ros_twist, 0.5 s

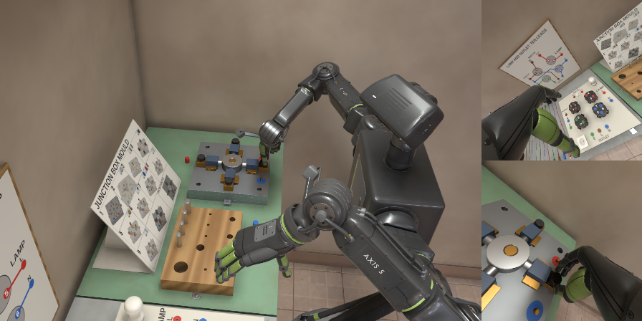R 349 -398 95, 0 0 -100, 0 -100 0, 19, tips 12 28 124, 24 63 125, 6 61 125, -10 41 64, -22 39 57. L 351 390 470, 0 0 -100, -100 0 0, 96, tips 15 12 123, 21 -106 124, 4 -106 125, -13 -107 122, -28 -104 102. Base. Camera 350 936 1173, 5 -77 -63, -100 -9 3

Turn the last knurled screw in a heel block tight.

right_twist: {linear: {x: 0.002, y: 0.001, z: 0.000}, angular: {x: 0.00, y: 0.01, z: -1.96}}
right_gripper: {position: 0.000}
right_thumb: {thumb_x: -0.001, thumb_y: 0.000, thumb_z: 0.000}
right_index: {index_x: 0.000, index_y: 0.000, index_z: 0.000}
right_middle: {middle_x: 0.000, middle_y: -0.002, middle_z: -0.001}
right_ring: {ring_x: 0.000, ring_y: 0.002, ring_z: -0.002}
right_little: {little_x: 0.000, little_y: 0.002, little_z: -0.002}
left_twist: {linear: {x: 0.001, y: 0.000, z: 0.000}, angular: {x: 0.00, y: 0.00, z: 0.00}}
left_gripper: {position: 0.096}
left_thumb: {thumb_x: 0.000, thumb_y: 0.000, thumb_z: 0.000}
left_index: {index_x: 0.000, index_y: 0.000, index_z: 0.000}
left_middle: {middle_x: 0.000, middle_y: 0.000, middle_z: 0.000}
left_ring: {ring_x: 0.000, ring_y: 0.000, ring_z: 0.000}
left_little: {little_x: 0.000, little_y: 0.000, little_z: 0.000}
cmd_vel: {linear: {x: 0.000, y: 0.000}, angular: {z: 0.000}}
